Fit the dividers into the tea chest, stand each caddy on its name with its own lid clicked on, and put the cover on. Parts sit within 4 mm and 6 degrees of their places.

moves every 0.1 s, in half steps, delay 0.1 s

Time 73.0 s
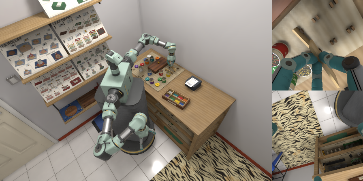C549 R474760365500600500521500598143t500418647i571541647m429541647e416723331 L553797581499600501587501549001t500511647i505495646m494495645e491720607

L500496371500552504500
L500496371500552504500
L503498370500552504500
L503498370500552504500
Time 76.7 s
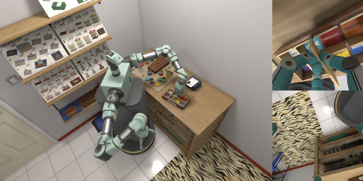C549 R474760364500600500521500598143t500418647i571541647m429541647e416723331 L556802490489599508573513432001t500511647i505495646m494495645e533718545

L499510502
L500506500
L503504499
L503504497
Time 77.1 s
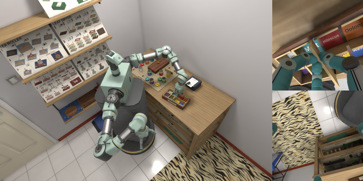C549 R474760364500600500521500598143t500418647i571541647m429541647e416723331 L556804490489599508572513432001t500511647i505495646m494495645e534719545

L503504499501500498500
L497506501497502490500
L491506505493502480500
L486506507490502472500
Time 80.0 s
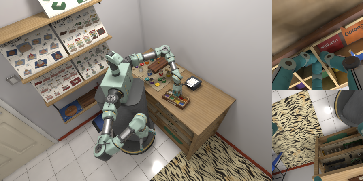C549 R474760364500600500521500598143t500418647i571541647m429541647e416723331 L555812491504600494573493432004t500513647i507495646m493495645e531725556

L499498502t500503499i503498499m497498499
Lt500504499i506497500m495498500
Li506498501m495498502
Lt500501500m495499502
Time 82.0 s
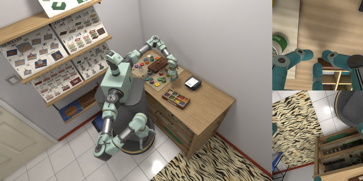C549 R474760364500600500521500598143t500418647i571541647m429541647e416723331 L549799533502600496599497488019t500517646i515492646m485491647e511719590

L480496625501448503500
L480496624501446503500
L480496624501446503500
L480496624503446503500
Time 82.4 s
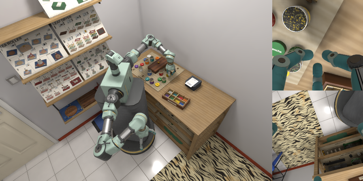C549 R474760364500600500521500598143t500418647i571541647m429541647e416723331 L546799552502600497599499516019t500517646i515492646m485491647e499721601

L480496625503446503500
L480496625503446503500
L480496624504446501500
L480496619502448501500
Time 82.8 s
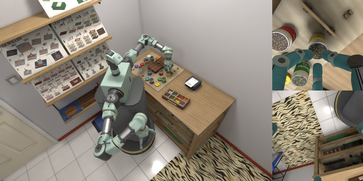C549 R474760365500600500521500598143t500418647i571541647m429541647e416723331 L544799571500600499590500543019t500517646i515492646m485491647e487723609

L482496603502456501500
L486496583502464501500
L489496554
L492496529502488501500
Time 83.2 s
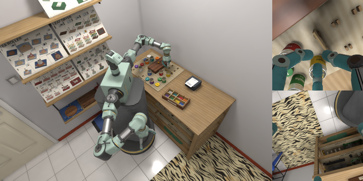C549 R474760365500600500521500598143t500418647i571541647m429541647e416723331 L541799586500600500578500563019t500517646i515492646m485491647e478726613

hold
L499496504
hold
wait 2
L498498499
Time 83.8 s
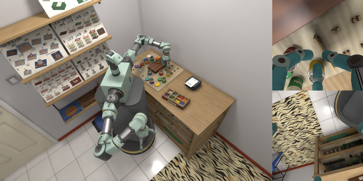C549 R474760365500600500521500598143t500418647i571541647m429541647e416723331 L541798589500600500576500565019t500517646i515492646m485491647e476726614

L499498497
L497498497
L497498497
hold
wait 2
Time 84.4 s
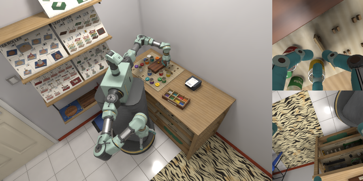C549 R474760365500600500521500598143t500418647i571541647m429541647e416723331 L541799588500600500576500565019t500517646i515492646m485491647e477726614

L498518499t500503500i502498500m497499500
L498538499
L498558499m498499500
L497566501
L498564499i501500500
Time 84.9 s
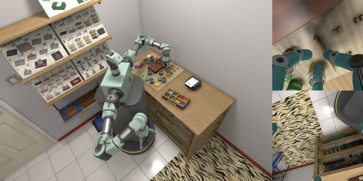C549 R474760365500600500521500598143t500418647i571541647m429541647e416723331 L541803588500600500576500565024t500520646i517490646m483490647e478726614

L498556499e520504493
L498538499e515500495
Le510498497
hold
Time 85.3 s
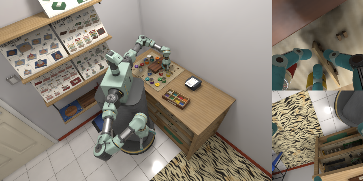C549 R474760365500600500521500598143t500418647i571541647m429541647e416723331 L541812588499600500576500565025t500520646i518490646m483490647e480727613

hold
hold
hold
Lt500497500i497502500m504502500
Lt500496500i496502500m505503500
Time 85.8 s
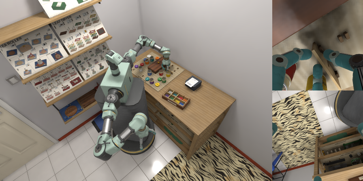C549 R474760365500600500521500598143t500418647i571541647m429541647e416723331 L541813588500600500576500565025t500520646i518490646m483490647e480727612

Lt500496500i496502500m505503500
Lt500496500i496502500m505503499
Lt500496500i496502500m505503499
Lt500496500i496502500m505503500
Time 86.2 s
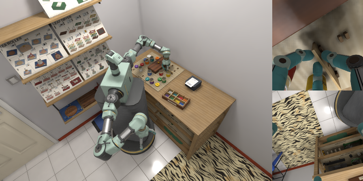C549 R474760365500600500521500598143t500418647i571541647m429541647e416723331 L541813588500600500576500565015t500516646i514492647m488493647e480727612

Lt500496500i496503500m504502500
Lt500501500i496503500m499500500
Lt500501500i495503500
Li495503500
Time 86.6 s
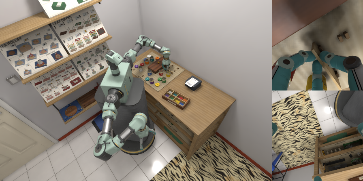C549 R474760365500600500521500598143t500418647i571541647m429541647e416723331 L541813588500600500576500565007t500513647i510494647m491494647e480727612

Lt500499500i498501499m501501500
Lt500493497i493505495m509505496
Lt500487494i487509490m516509491
Lt500484491i484511487m518510487
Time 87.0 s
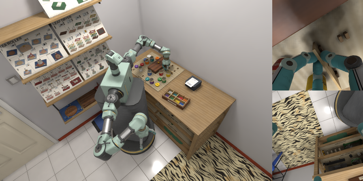C549 R474760365500600500521500598143t500418647i571541647m429541647e416723331 L541813588500600500576500565005t500514647i506496647m492495646e480727612

L497494501t500485492i483510487
L497474501m517510488
L497448501i483510488m516510489
L498416499
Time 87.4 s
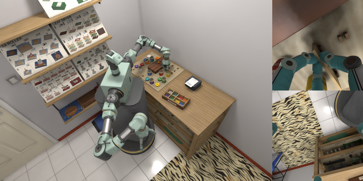C549 R474760365500600500521500598143t500418647i571541647m429541647e416723331 L541813589500600500576500565001t500512646i505496645m494496645e480727613

L498394495
L505394472500510500500
L511410442501522503500
L521442409501536503500
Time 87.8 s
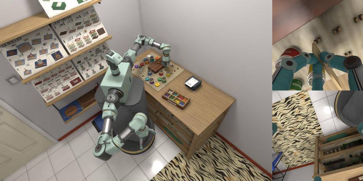C549 R474760365500600500521500598143t500418647i571541647m429541647e416723331 L541800588500600500576500565001t500512646i505496645m494496645e477726614

L527466386503544503500e581468459
L529486374502548505500e597466446
L530494368500552504500e600466439
L530496366500552504500
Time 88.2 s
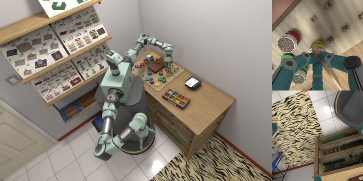C549 R474760365500600500521500598143t500418647i571541647m429541647e416723331 L545793573499600501588500548001t500512646i505496645m494496645e487722609

L530496366500552504500
L530498366500552504500
L532498366500552504500
L530498366499554504500
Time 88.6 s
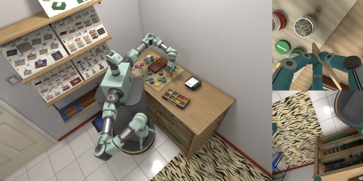C549 R474760365500600500521500598143t500418647i571541647m429541647e416723331 L550792553497600503597503523001t500512646i505496645m494496645e502717598

L532498366499554504500
L530498366498552506500
L530498366498552506500
L530498366498552506500
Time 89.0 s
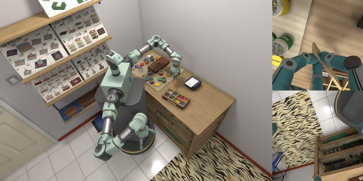C549 R474760364500600500521500598143t500418647i571541647m429541647e416723331 L555793532495600504600505495001t500512646i505496645m494496645e516715584

L530498366498552506500
L530498368498552506500
L530498368498552506500
L530498368498552506500
